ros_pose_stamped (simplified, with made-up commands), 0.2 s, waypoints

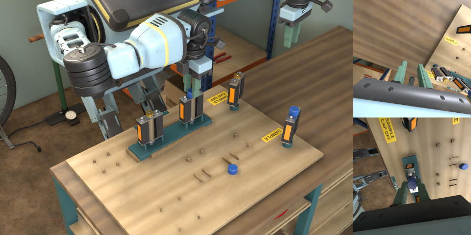R 378 -43 991, 0 0 -100, 100 1 0, 25. L 435 299 1058, 0 0 -100, 19 -98 0, 29. Base. Camera 1187 -723 1762, -61 47 -64, 61 79 0
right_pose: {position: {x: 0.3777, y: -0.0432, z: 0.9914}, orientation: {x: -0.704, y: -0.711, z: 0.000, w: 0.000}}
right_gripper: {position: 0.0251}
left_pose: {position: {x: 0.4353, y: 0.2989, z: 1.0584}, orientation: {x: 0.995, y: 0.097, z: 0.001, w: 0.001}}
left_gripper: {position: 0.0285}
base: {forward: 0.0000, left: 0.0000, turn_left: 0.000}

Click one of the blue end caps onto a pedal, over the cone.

right_pose: {position: {x: 0.3776, y: -0.0432, z: 0.9944}, orientation: {x: -0.706, y: -0.708, z: 0.003, w: 0.000}}
right_gripper: {position: 0.0000}
left_pose: {position: {x: 0.4366, y: 0.2982, z: 1.0584}, orientation: {x: 0.995, y: 0.097, z: 0.001, w: 0.001}}
base: {forward: 0.0001, left: 0.0006, turn_left: 0.000}
